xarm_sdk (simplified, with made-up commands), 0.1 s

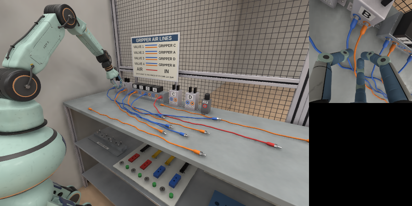R 594 174 99, 38 -6 -92, -1 -100 6, 15, tips 0 -26 146, 8 5 147, -9 5 146. Base. Camera -127 -748 366, 74 58 -34, 61 -79 -2
arm.set_servo_cartesian([593.8, 173.9, 98.6, 176.4, -22.6, 0.8])
arm.set_gripper_position(87)
arm.move_thumb(0.0, -26.4, 146.4)
arm.move_index(8.1, 4.7, 146.7)
arm.move_middle(-8.7, 5.3, 146.4)
base.move(0.0, 0.0, 0.0)

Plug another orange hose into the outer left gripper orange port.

arm.set_servo_cartesian([566.4, 164.0, 97.6, 175.5, -18.8, 11.7])
arm.set_gripper_position(91)
arm.move_thumb(0.0, -26.4, 146.8)
arm.move_index(8.8, 5.0, 147.2)
arm.move_middle(-8.6, 5.0, 147.2)
base.move(-0.1, 0.0, 0.0)
